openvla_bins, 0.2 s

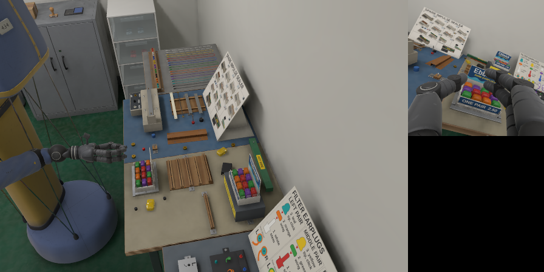R -360 64 1512, 98 -4 17, 17 37 -91, 36, tips 0 -30 177, 15 28 178, -15 28 179. Base. Camera 1188, -3 -74 -67

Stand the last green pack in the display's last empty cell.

113 113 110 128 128 128 59 128 128 128 128 128 128 128 128 128 128 128 128
